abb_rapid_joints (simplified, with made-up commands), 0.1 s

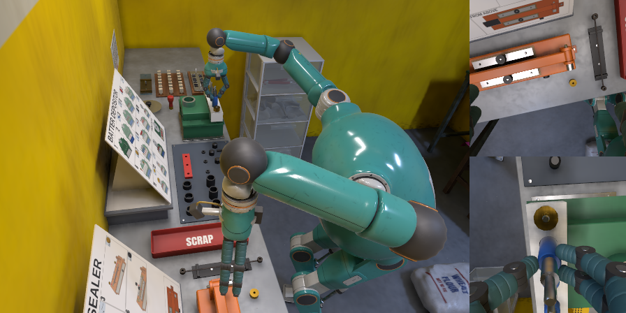R joints 117 86 -71 87 103 -104 13, 530 -376 177, -1 -1 -100, 96 28 -2, 15, tips 0 -17 146, 12 15 147, -12 15 147. L joints 40 132 1 86 -50 104 -81, 394 464 301, 0 0 -100, 0 -100 0, 126, tips 0 75 145, 12 -74 147, -12 -74 147. Torso joints 377. Base. Camera 397 858 862, 2 -78 -63, -99 -8 7
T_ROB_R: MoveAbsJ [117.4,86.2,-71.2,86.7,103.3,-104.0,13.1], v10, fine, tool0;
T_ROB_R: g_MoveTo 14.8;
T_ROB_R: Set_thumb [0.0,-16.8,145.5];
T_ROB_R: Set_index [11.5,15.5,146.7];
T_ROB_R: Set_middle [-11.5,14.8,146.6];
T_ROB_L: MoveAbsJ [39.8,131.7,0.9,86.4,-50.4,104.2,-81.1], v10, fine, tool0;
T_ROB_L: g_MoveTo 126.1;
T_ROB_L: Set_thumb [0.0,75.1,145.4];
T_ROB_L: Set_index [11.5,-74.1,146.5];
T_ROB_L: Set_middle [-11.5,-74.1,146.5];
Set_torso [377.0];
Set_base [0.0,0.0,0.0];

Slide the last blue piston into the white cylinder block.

T_ROB_R: MoveAbsJ [118.9,86.6,-74.2,87.3,104.0,-102.3,13.0], v150, fine, tool0;
T_ROB_R: g_MoveTo 0.6;
T_ROB_R: Set_thumb [0.0,-5.8,141.5];
T_ROB_R: Set_index [11.5,6.8,143.9];
T_ROB_R: Set_middle [-11.5,7.0,143.9];
